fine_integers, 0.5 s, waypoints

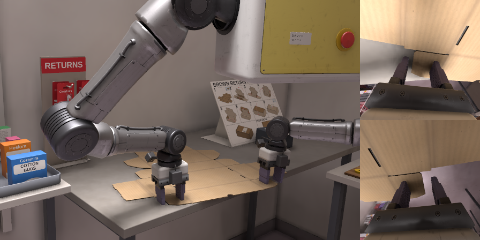R 305 -186 13, 0 7 -100, 14 -99 -7, 50. L 253 187 14, 1 -5 -100, 13 -99 6, 50. Base. Camera -763 542 496, 91 -34 -23, -34 -94 4
30511,-18573,1266,-30674,-2132,-47,4961,25339,18665,1391,30795,2067,63,5034,0,0,0

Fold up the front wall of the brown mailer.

30000,-16439,1333,-30748,-1845,-28,4976,25939,17259,1391,30727,1866,67,5036,13,1,1
